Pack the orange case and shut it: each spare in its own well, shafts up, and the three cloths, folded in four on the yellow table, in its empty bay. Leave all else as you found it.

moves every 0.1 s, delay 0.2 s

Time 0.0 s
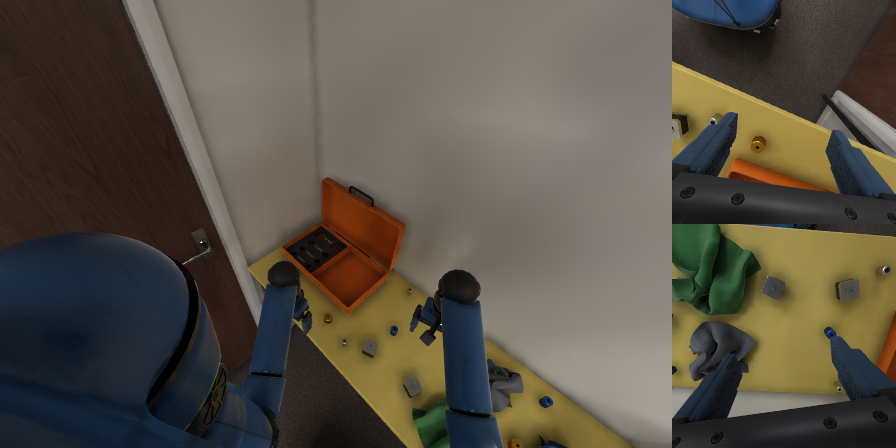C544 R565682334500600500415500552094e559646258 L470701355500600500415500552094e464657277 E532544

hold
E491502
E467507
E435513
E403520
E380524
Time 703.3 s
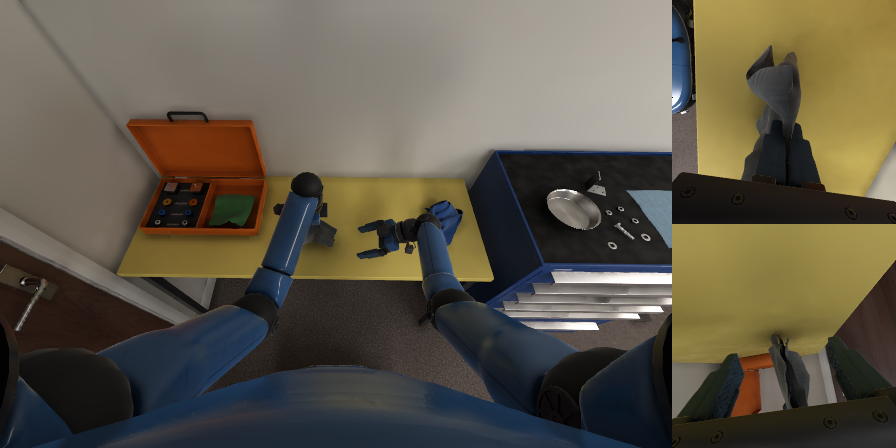C557 R522709367418556506493500400090e562643291 L485690375500599515500485599007e461642290 E500557

L500498513495500500500
L500499507497500500500
hold
hold
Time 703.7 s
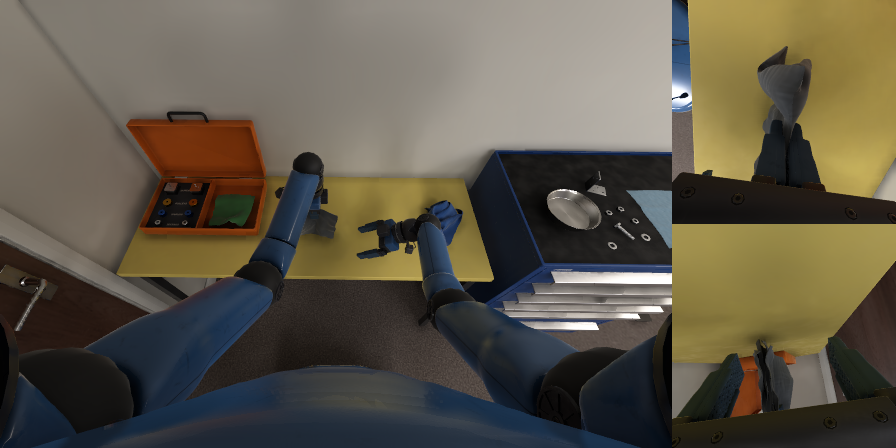C557 R522709367418556506493500400090e562643291 L484689382500600504500496600007e464634303 E500557

hold
hold
hold
hold
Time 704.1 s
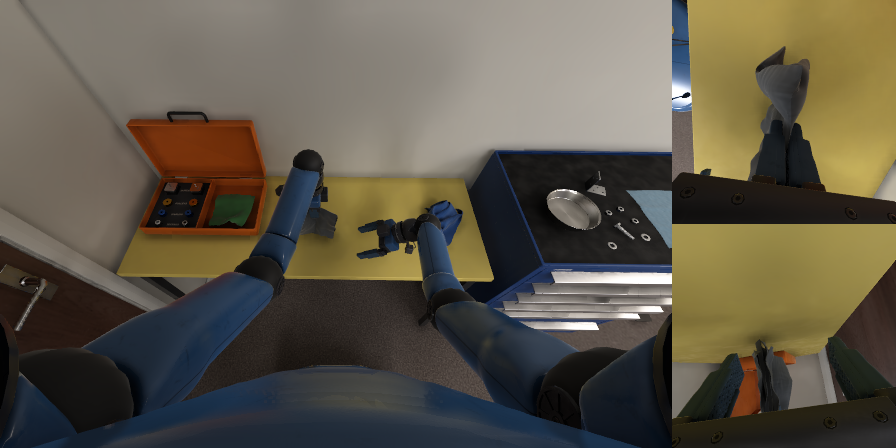C557 R522709367418556506493500400090e562643291 L485689383500600503500497600007e464633304 E500557

hold
hold
hold
hold
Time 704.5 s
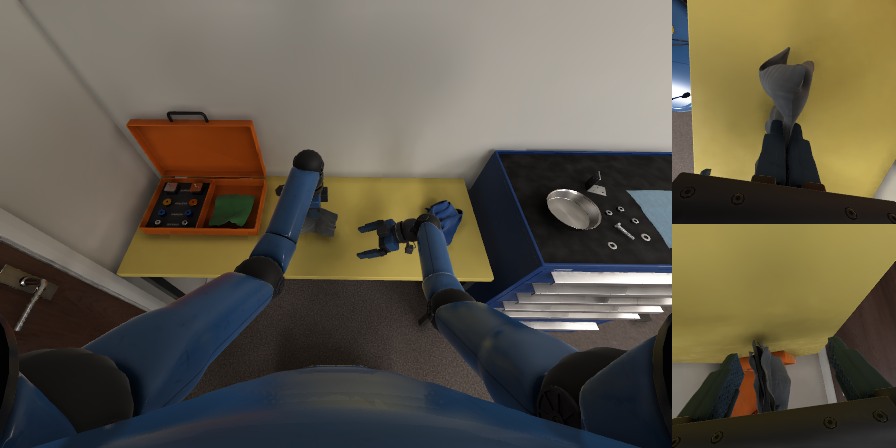C557 R522709367418556506493500400090e562643291 L485689383500600503500497600007e464633304 E500557

hold
hold
hold
hold
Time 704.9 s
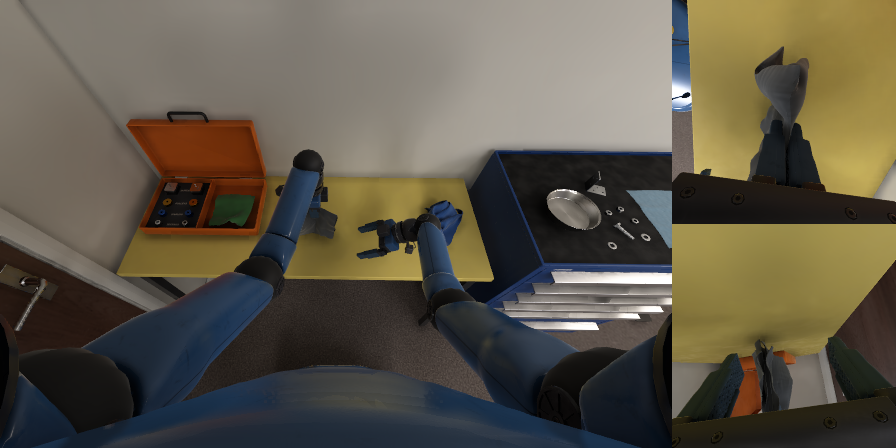C557 R522709367418556506493500400090e562643291 L485689383500600503500497600007e464633304 E500557

hold
hold
hold
hold
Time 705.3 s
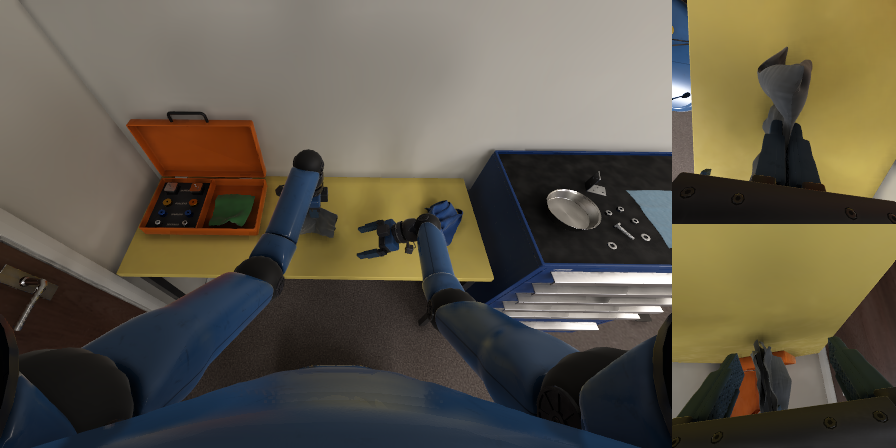C557 R522709367418556506493500400090e562643291 L485689383500600503500497600007e464633304 E500557

hold
hold
hold
hold
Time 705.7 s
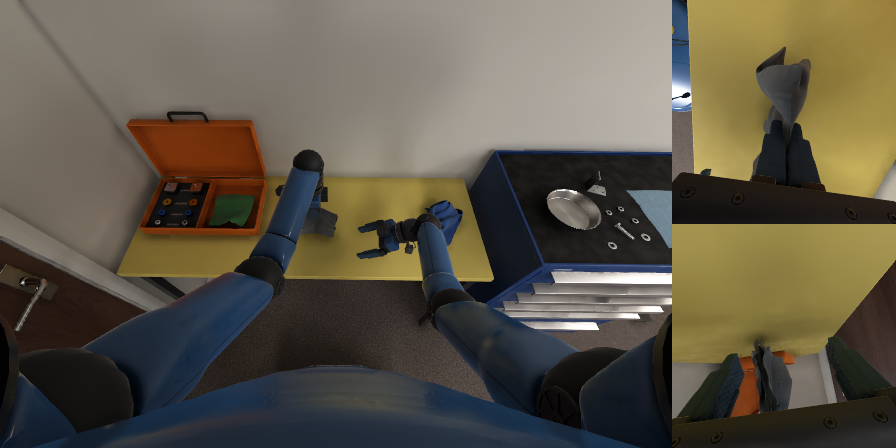C557 R522709367418556506493500400090e562643291 L485689383500600503500497600007e464633304 E500557

hold
hold
hold
hold
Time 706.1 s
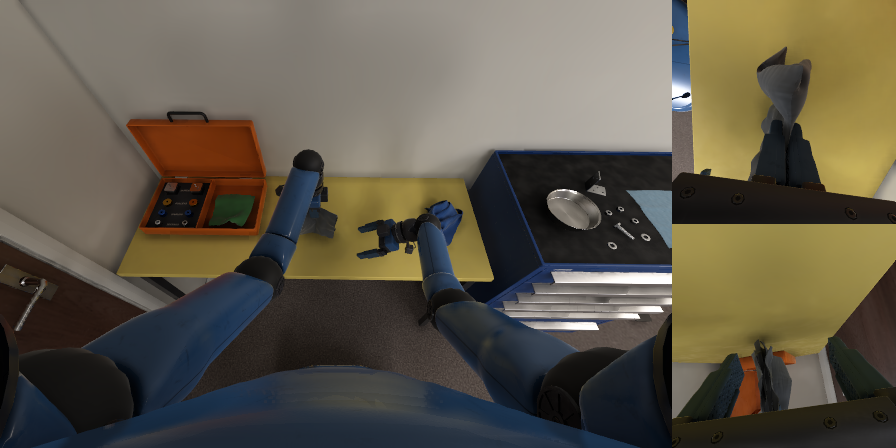C557 R522709367418556506493500400090e562643291 L485689383500600503500497600007e464633304 E500557

hold
hold
hold
hold
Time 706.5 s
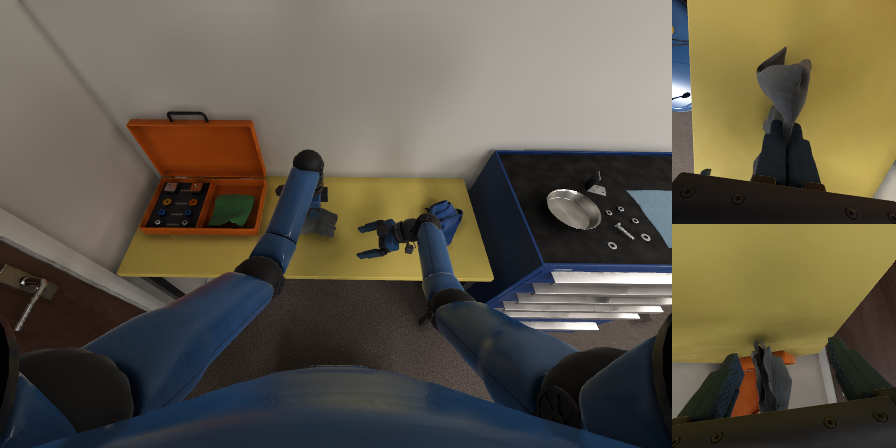C557 R522709367418556506493500400090e562643291 L485689383500600503500497600007e464633304 E500557

hold
L500504495
L500508490
L500509487
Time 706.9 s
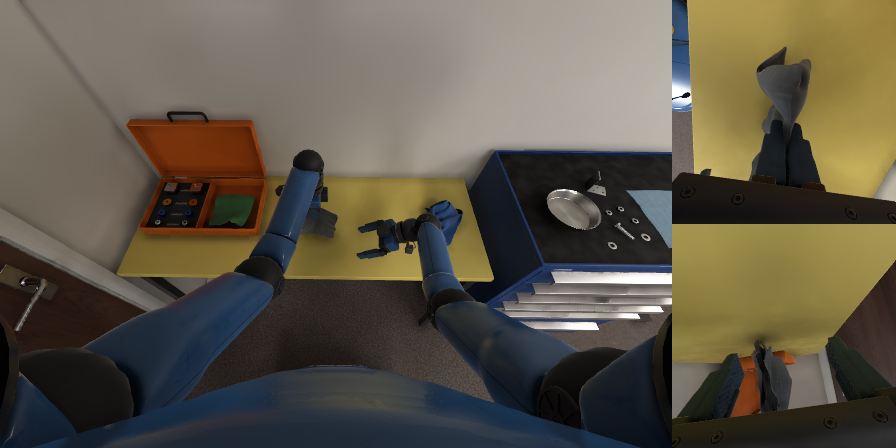C557 R522709367418556506493500400090e562643291 L485689383500600503500497600007e464633304 E500557

L500509486
L500509486501500500500
L500509486503500500500
L500508486505500500500
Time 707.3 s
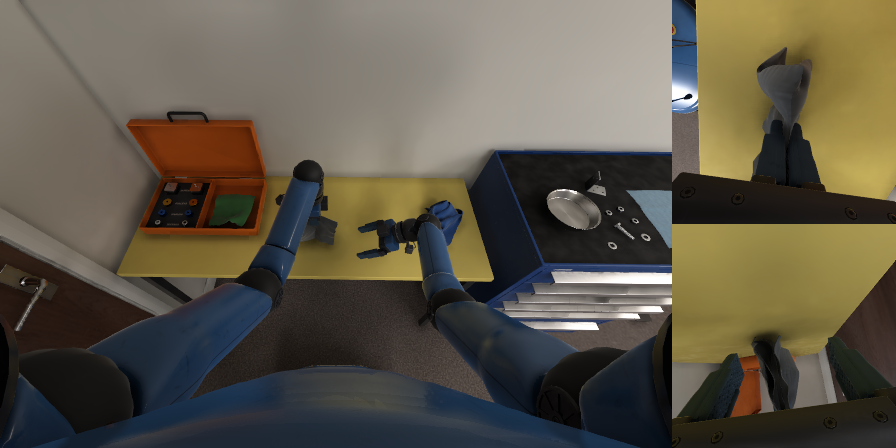C557 R522709367418556506493500400090e562643291 L485693377500600503500497600007e463636299 E500557

L500506486507500500500
L500505486508500500500
L500506486509500500500
L500505486509500500500
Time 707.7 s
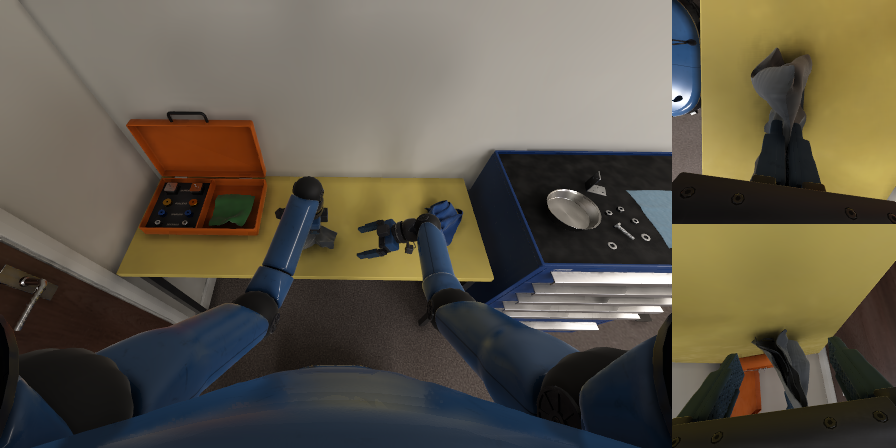C557 R522709367418556506493500400090e562643291 L485696372500599511500489599007e461643289 E500557

L499505486509500500500
L500506487509500500500
L500507487509500500500
L500508488511500500500
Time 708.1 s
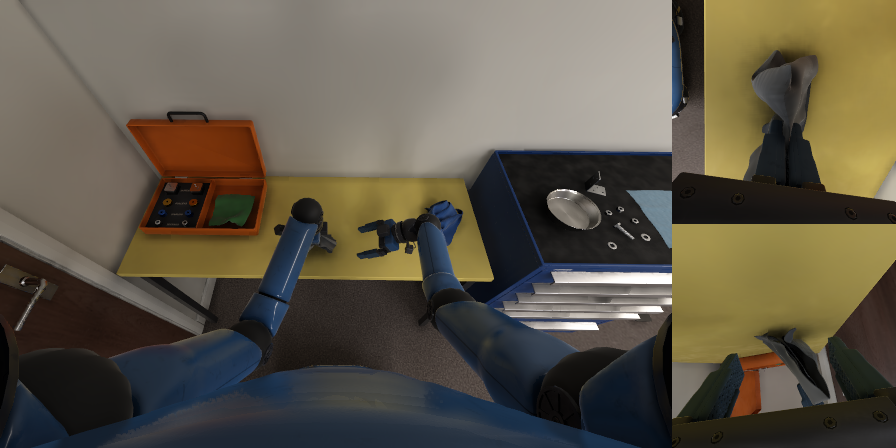C557 R522709367418556506493500400090e562643291 L484699365500597526500474597007e458649276 E500557

L500509489512500500500
L500509489512500500500
L500508489513500500500
L500508489513500500500
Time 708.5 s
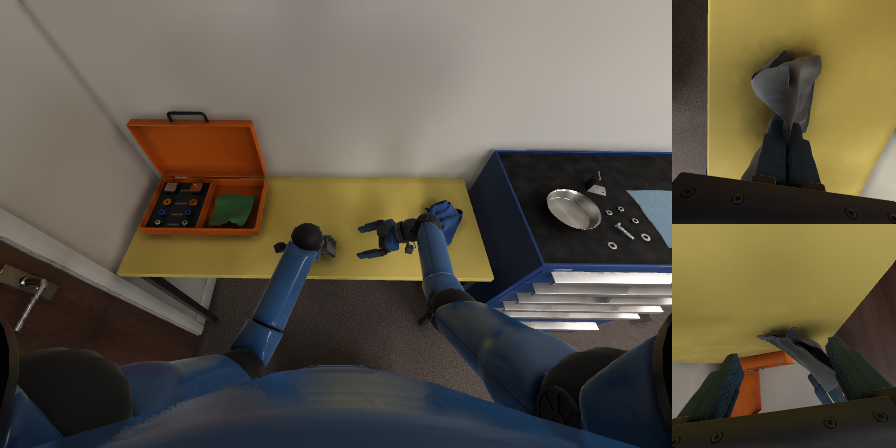C557 R522709367418556506493500400090e562643291 L485703360500591541500459591007e455652263 E500557

L499508489513500500500
L500508489513500499500
L500508489513500499500
L500509489512500500500
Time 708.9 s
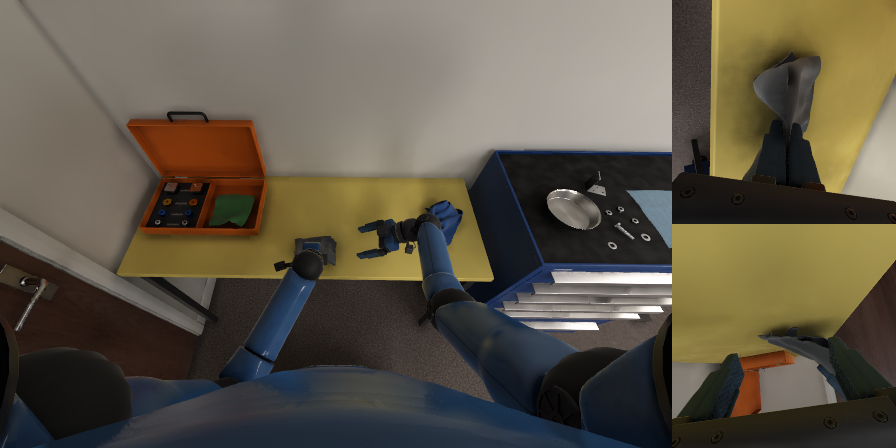C557 R522709367418556506493500400090e562643291 L484707355500581558500442581007e450654251 E500557

L500509490512500500500
L499508491511500500500
L499507492510500500500
L500506493509500500500
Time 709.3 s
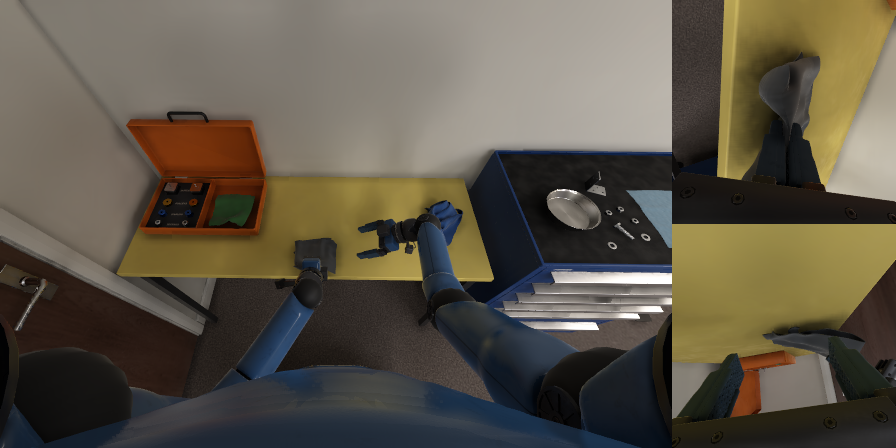C557 R522709367418556506493500400090e562643291 L485710351500571571500429571007e445653242 E500557

L500507492508500500500
L500508492509500500500
L500507492509500500500
L499507492509500500500
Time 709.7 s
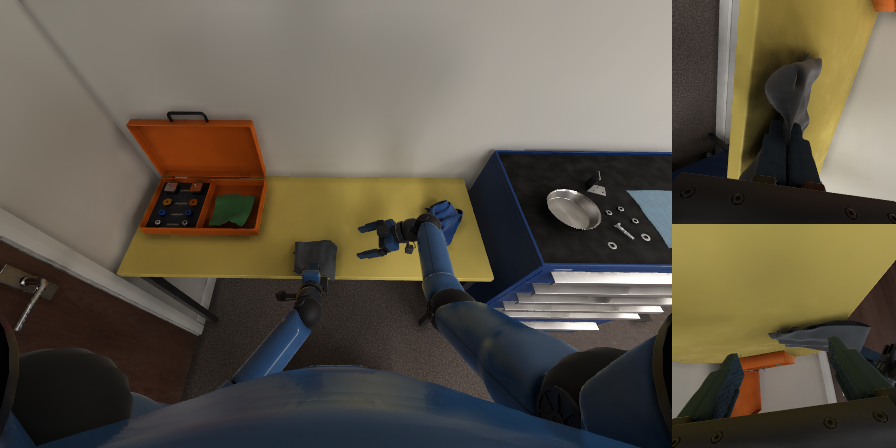C557 R522709367418556506493500400090e562643291 L484714347500559581500419559007e442653238 E500557

L499507492509500500500
L500507492509500500500
L501507493509500500500
L500507493508500500500
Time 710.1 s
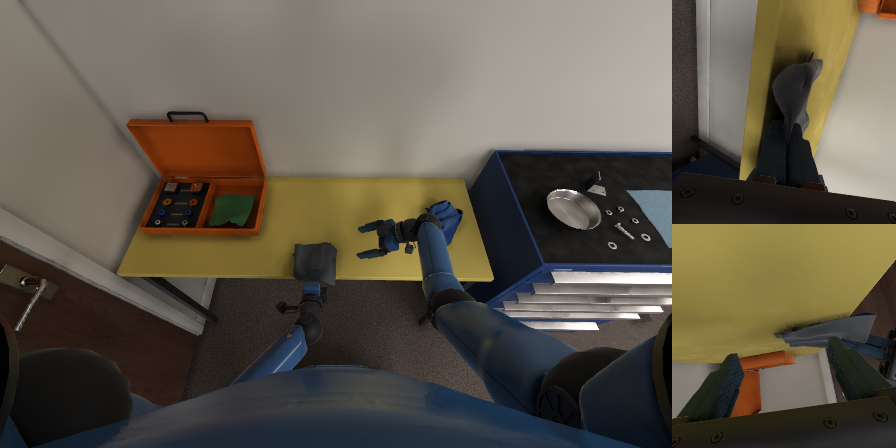C557 R522709367418556506493500400090e562643291 L484717343500547588500412547007e440652237 E500557

L500505493507500500500
L500503496505500500500
hold
hold
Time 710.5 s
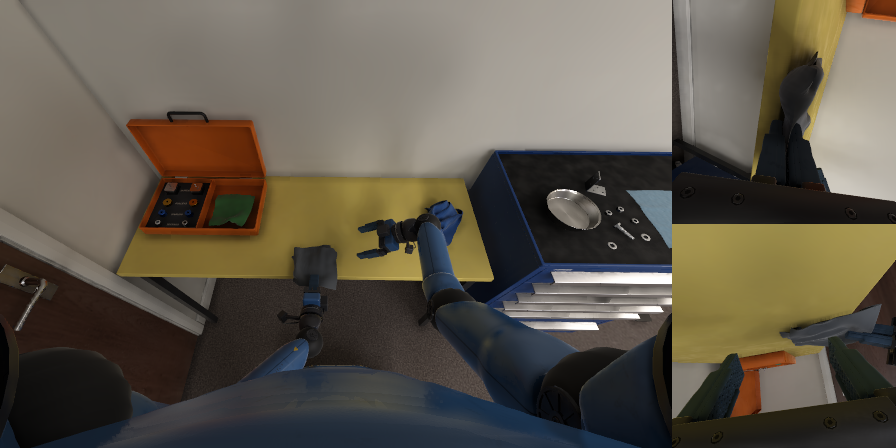C557 R522709367418556506493500400090e562643291 L484720341500538593500407538007e439653238 E500557

L500499500
hold
hold
R504496499500500498500 L499495503495500500500
R508493498500500497500 L499490507489499500500
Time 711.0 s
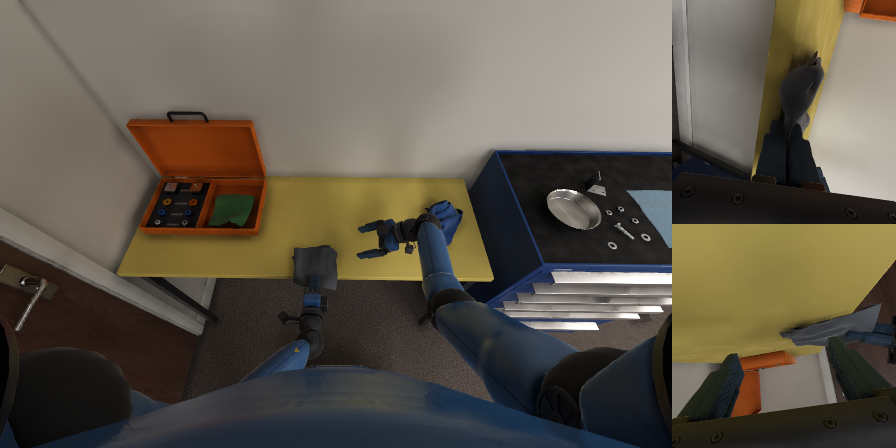C557 R522709367418556506493500400090e562643291 L485720340500536593500407536007e439653238 E500557

R509492498500500497500 L500486508486499500500
R509493498499500496500 L501484509484500500500
R509492499499500496500 L501483510484500500500
R509492499500500496500 L501484511484500500500
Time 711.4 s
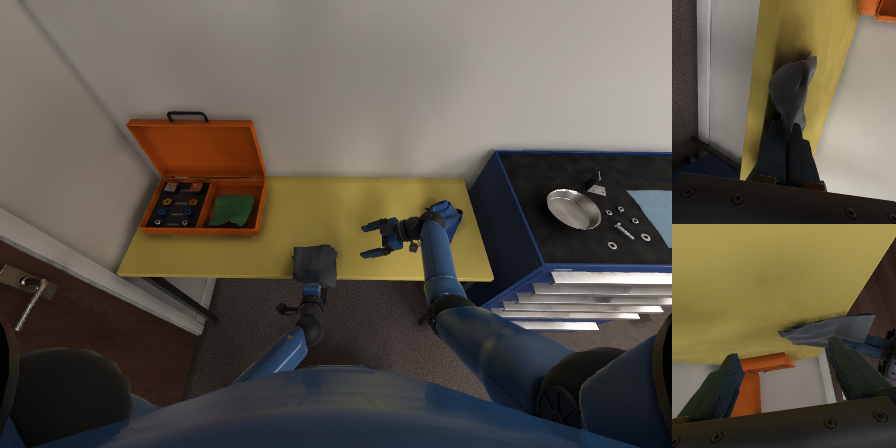C557 R525706367420560506493500400090e562644289 L484715343499551586500414551007e439652236 E500557

R509492499500500497500 L502485512483501500500
R509492498500500497500 L502484512483501500500
R509492498500500496500 L503483511484500500500
R509493498499500496500 L503484511484500500500
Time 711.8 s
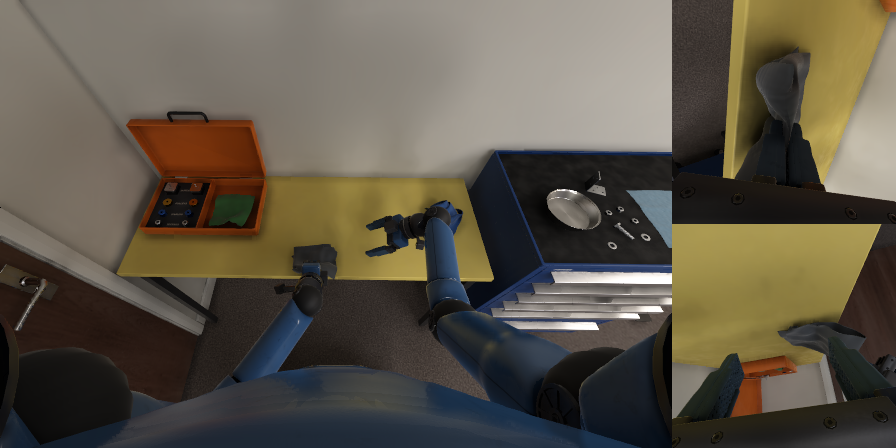C557 R529702366424564506492500400090e562645286 L485708349500571570500430571007e443653239 E500557

R509492498499500497500 L502484512484500500500
R509492499500500497500 L502484512485499500500
R509492499500499497500 L502485510486497499500
R509492498500499496500 L502486509486494498500
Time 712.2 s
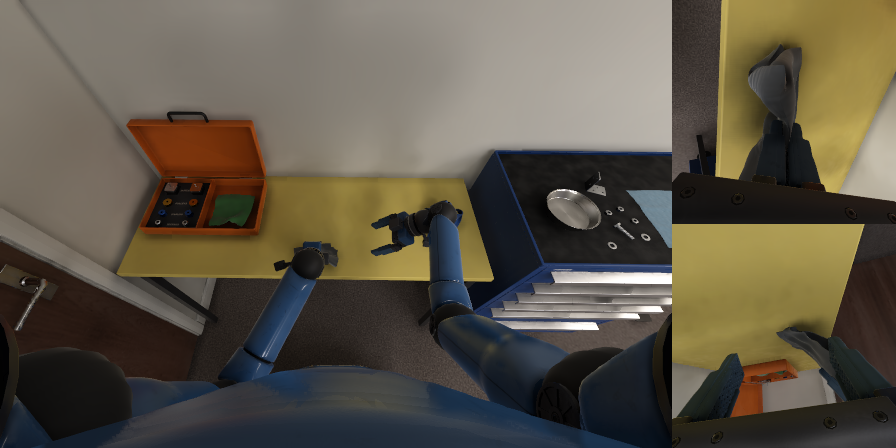C557 R533699365427568506492500400090e563646284 L486702353500584554500446584007e450654250 E500557

R508492498500500496500 L503487509487490498500
R507493499499500497500 L504488509488488497500
R505496500 L504489509489488497500
L503489509489488497500
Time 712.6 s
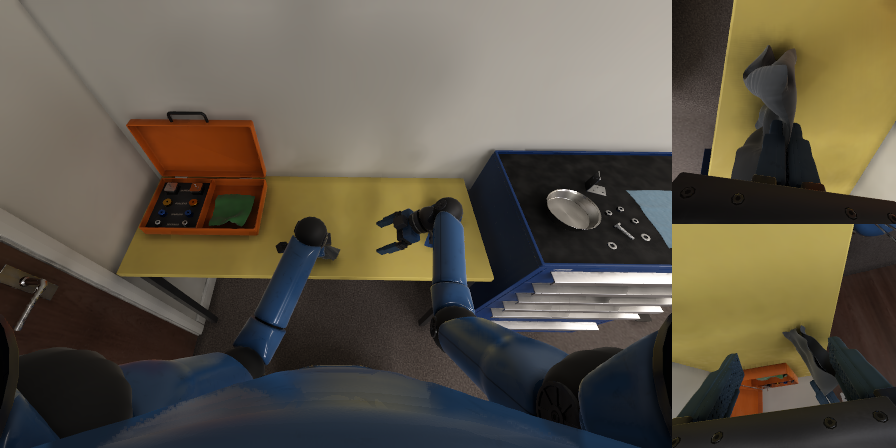C557 R537696364431573505493500400090e563646283 L487695358498594533488467594007e456652264 E500557

L504490508488489496500
L503490507489488497500
L503492506492487498500
L503494504495486498500
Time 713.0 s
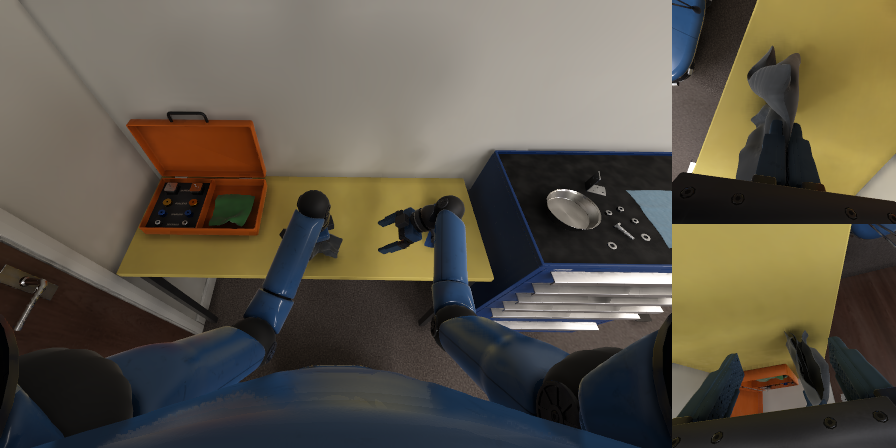C557 R538695365432573505493500400090e563646284 L489691361499598518472482594007e460648277 E500557

L502496503497484498500
L502498502498483499500
L502499501499484499500
L501499501499484499500
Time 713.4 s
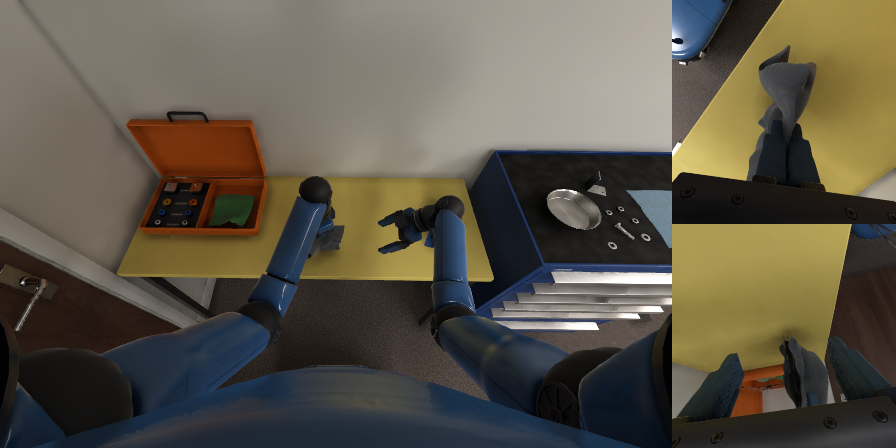C557 R538695365432573505493500400090e563646284 L490688364499600509448492585006e462645285 E500557

L501499502499483499500
L502499502499483499500
L502500501499484499500
L502500501499484499500
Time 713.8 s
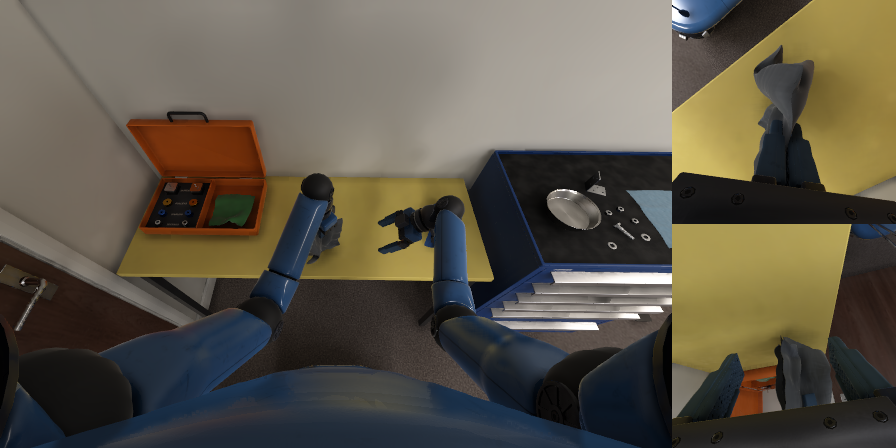C557 R538695365432573505493500400090e563646284 L490688364499600507428494569006e463644287 E500557

L502499502499483499500
L502499502499483499500
L502499501498484499500
L502499501498484499500
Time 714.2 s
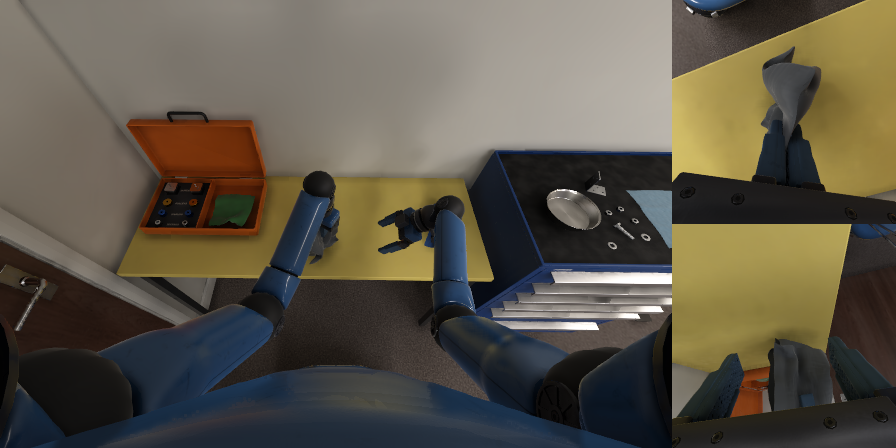C557 R538695365432573505493500400090e563646284 L491688365499600505413497549006e464643288 E500557

L501499502499484499500
L501499502499484499500
L502499502499483499500
L502499501499484500500
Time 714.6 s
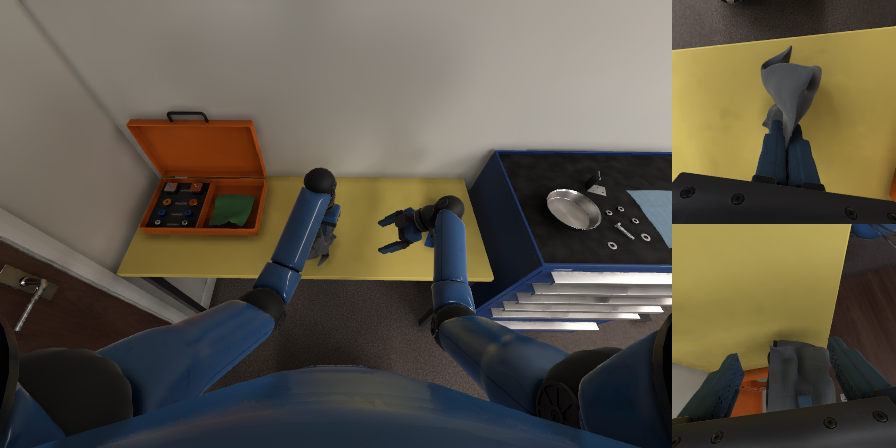C557 R538695365432573505493500400090e563646284 L492688366499600502403499526007e465641290 E500557

L502499501499486500500
L501499501499489499500
L500499500500494499500
hold
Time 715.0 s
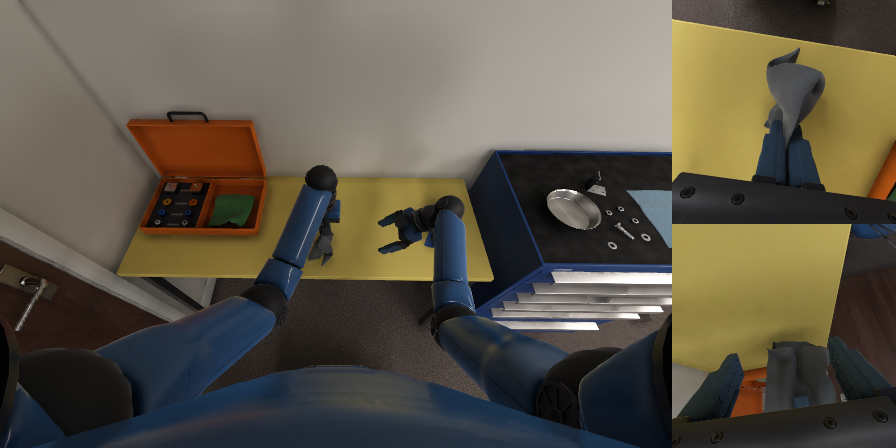C557 R538695365432573505493500400090e563646284 L493687367500600500400500503007e465640292 E500557

L500500500
hold
hold
hold
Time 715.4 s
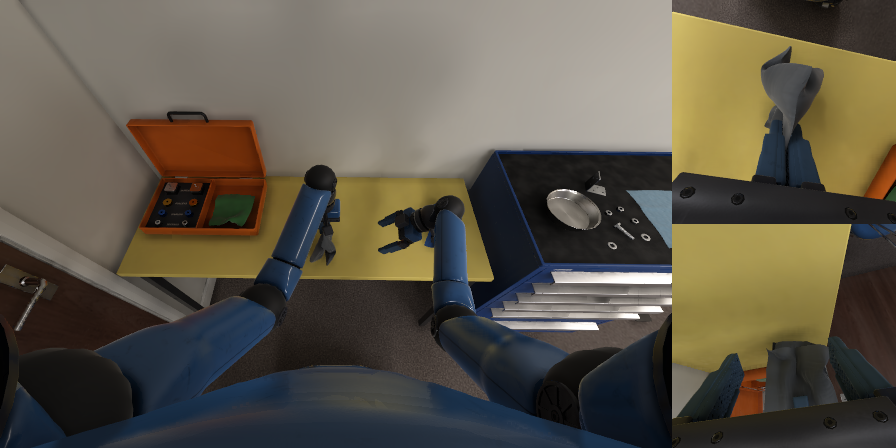C557 R538695365432573505493500400090e563646284 L493687367500600500400500500007e465640292 E500557

B501501500
B504504500
B509509500
B514514500
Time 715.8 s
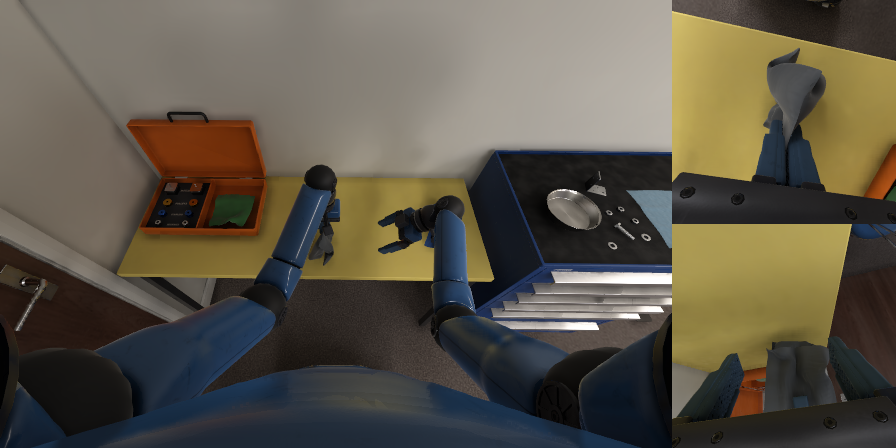C557 R538695365432573505493500400090e563646284 L493687367500600500400500500007e465640292 E500557

B519518500
B523522500
B526526500
R499500500 B529528499
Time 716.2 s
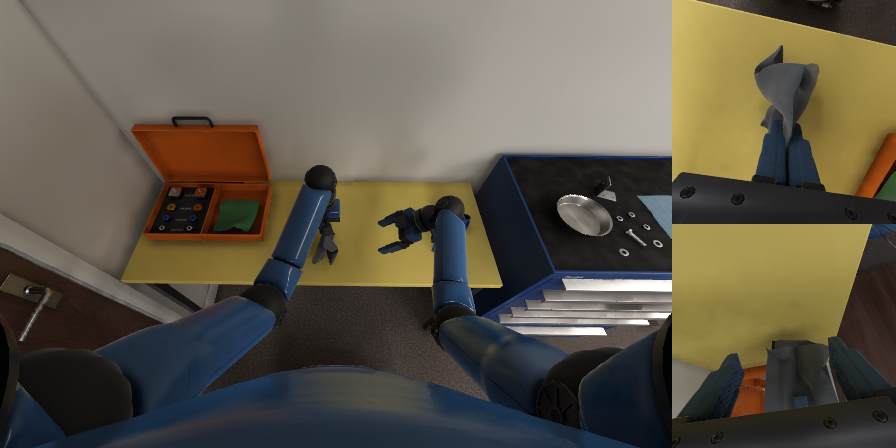C557 R538695365432573505493500400090e564646283 L493687367500600500400500500007e466640292 E500557

B531529499
B532531500
B533532500
B533532499
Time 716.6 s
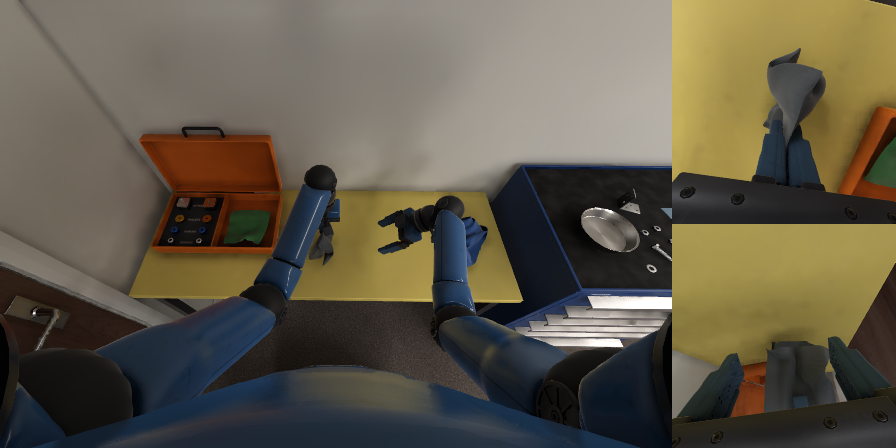C557 R538695365432573505493500400090e565646282 L493687367500600500400500500007e467640291 E500557

B532531499
B531530500
B528527500
B525524500
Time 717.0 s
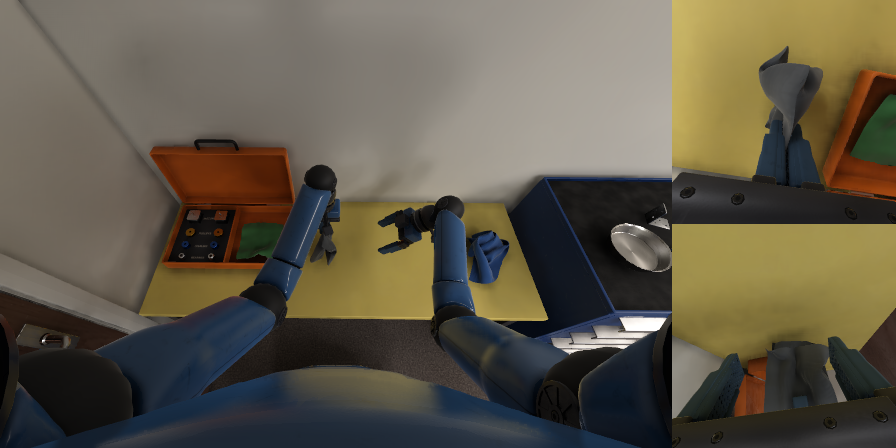C558 R538695364432573504493500400090e565646281 L493688366500600500400500500007e467640290 E500557

B522521500
B518517500
B513513500
B508508500
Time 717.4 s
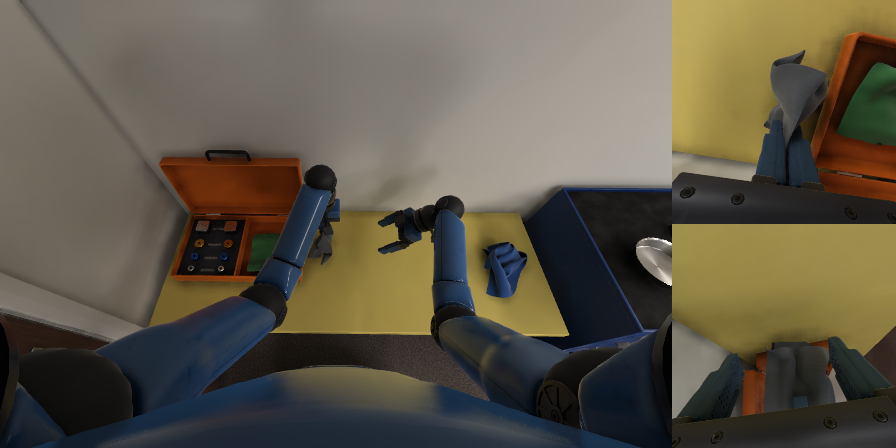C558 R538695364432573504493500400090e564646282 L493688367500600500400500500007e467640291 E500557

hold
hold
hold
hold
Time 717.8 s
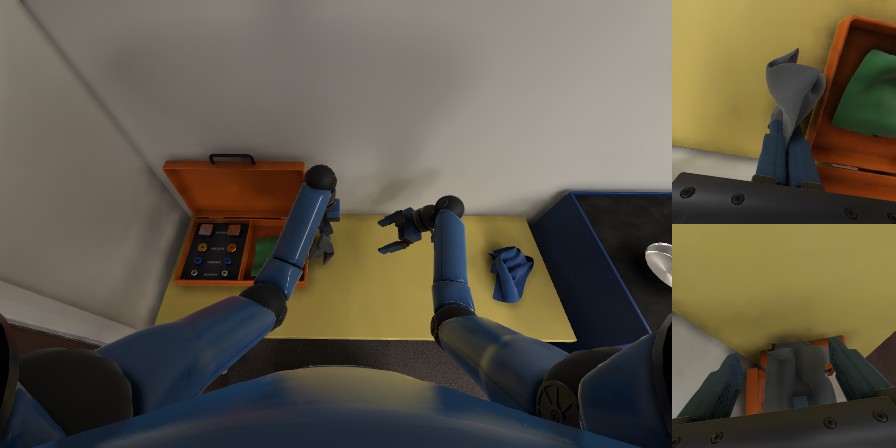C558 R538695364432573504493499400090e564646283 L493688366501600500400501500007e466640292 E500557

hold
hold
hold
hold
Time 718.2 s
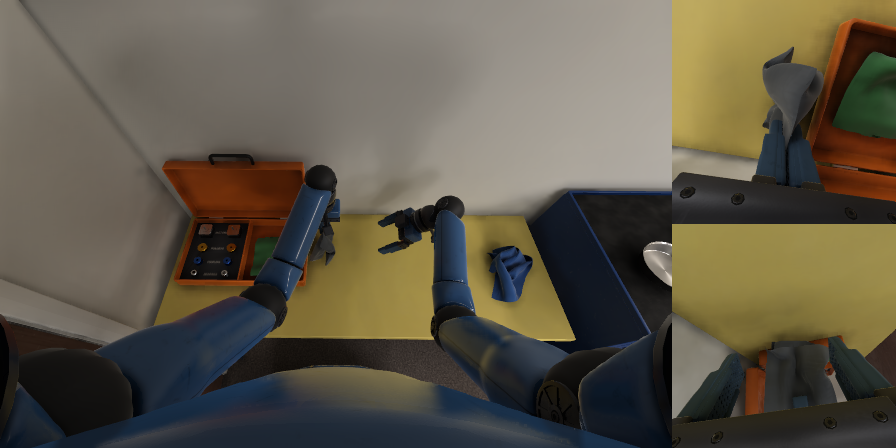C557 R538695365432573505493500400090e563646284 L493687367500600500400500500007e465640293 E500557

hold
hold
hold
hold
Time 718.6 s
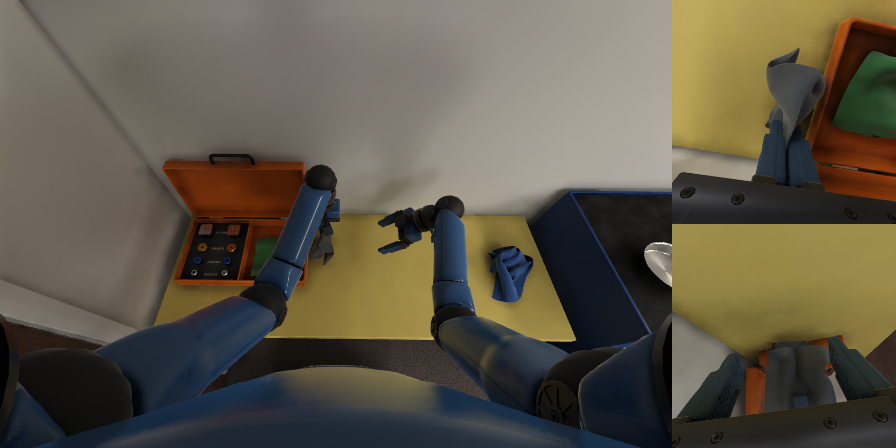C557 R538695365432573505493500400090e563646284 L493687367500600500400500500007e465640292 E500557

hold
hold
hold
hold
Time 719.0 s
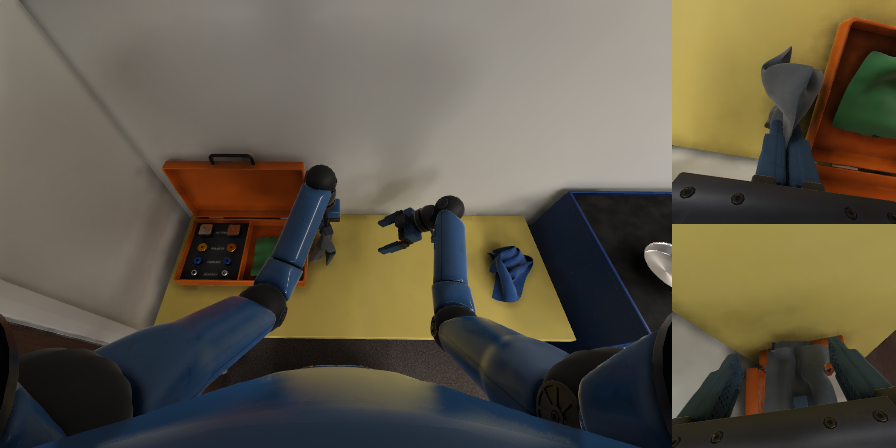C557 R538695364432573505493500400090e563646283 L493687367500600500400500500007e465640292 E500557

hold
hold
hold
hold
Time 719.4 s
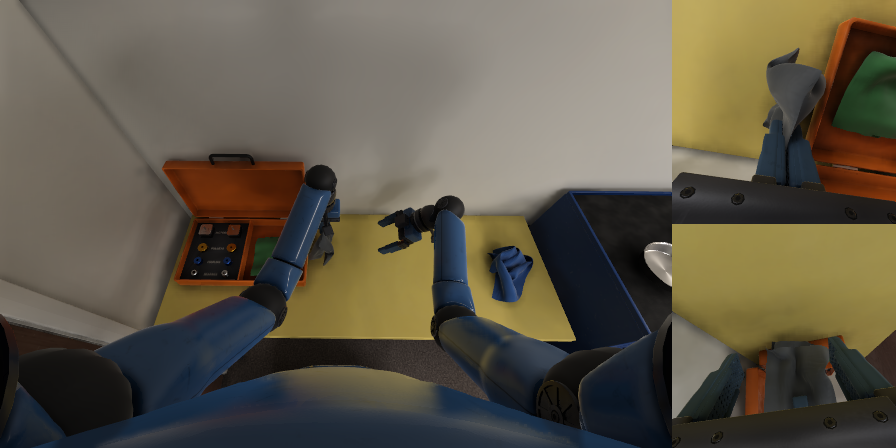C557 R538695365432573505493500400090e563646284 L493687367500600500400500500007e465640292 E500557

hold
hold
hold
hold
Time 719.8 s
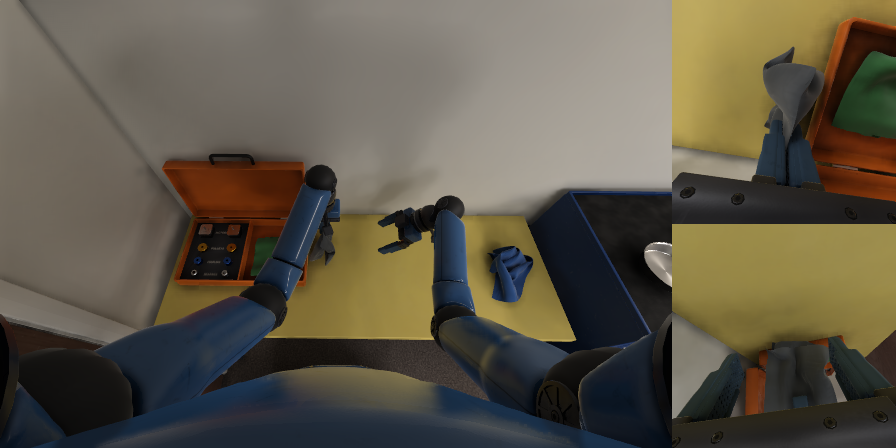C557 R538695365432573505493500400090e563646283 L493687367500600500400500500007e465640292 E500557

hold
R497498500500500499500 L494502500
R494496500 L488504500
R492495499500500498500 L485505500
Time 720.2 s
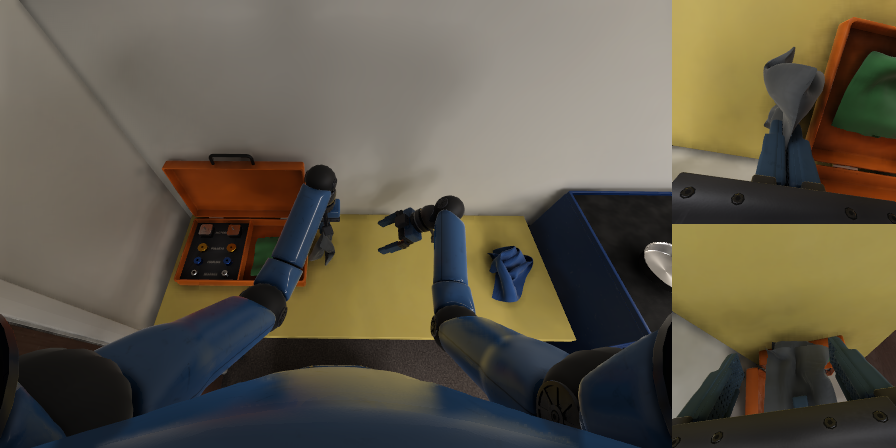C557 R538695365432573505493500400090e563646283 L493687367500600500400500500007e465640292 E500557

R493495499 L484504500
R493496499500500498500 L484503500
R493496500 L484502500
R493496500500500499500 L484501499
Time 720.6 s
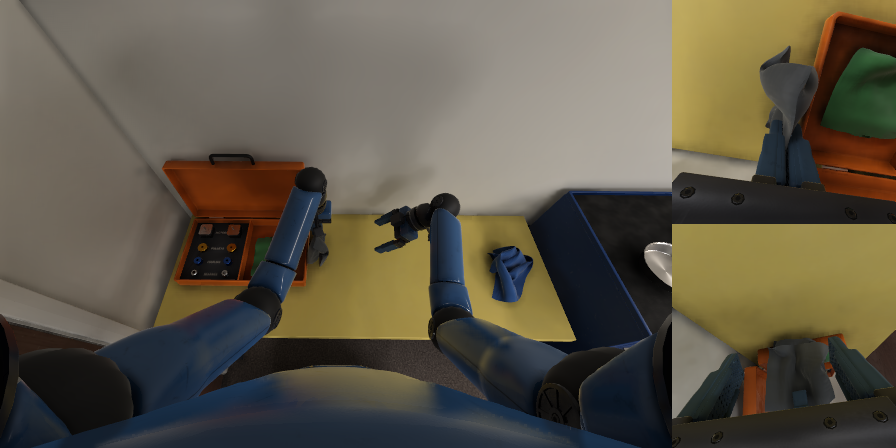C557 R535693364434575505493500400090e562647283 L486690367500600500400500500007e463641291 E500557

R493495500500500498500 L484501499
R493495499 L484501500500499501500
R493496499500500499500 L483500500
R493496500500500498500 L484501500500500500500
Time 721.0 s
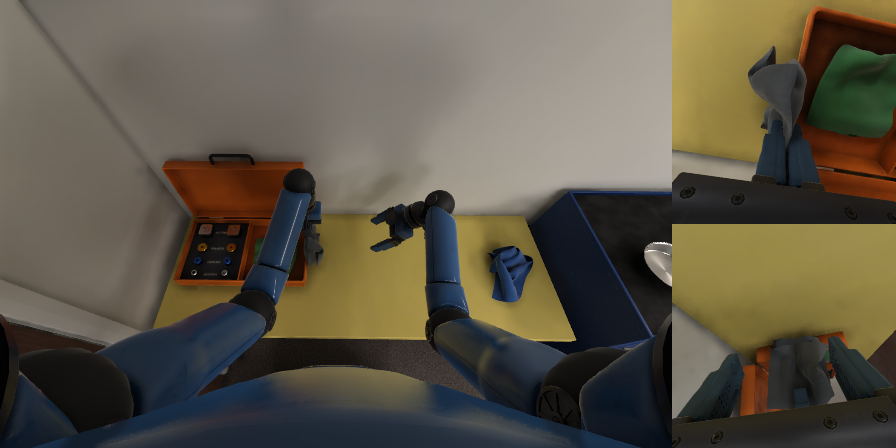C557 R532691364436577505493500400090e560647282 L480690367500600500400500500007e460643290 E500557

R493495500 L485502500500500499500
R493495500500500498500 L485502500500500497500
R493496500 L485503500500500495500
R492496499500500499500 L485504500500500494500
